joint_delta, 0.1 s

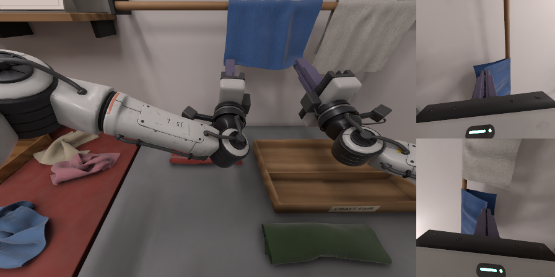R joints 80 63 -86 118 -33 -53 17, 636 -251 303, 93 9 35, 35 0 -94, 2. L joints 106 2 -115 94 -7 -90 24, 634 -60 301, 93 -9 35, -35 -1 94, 2. Torso joints 208. Base. Camera 157 0 411, 80 0 -60, 0 -100 0

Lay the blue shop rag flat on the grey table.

R575532485567665492409501 L535525551567595498455501 T497 B500500500
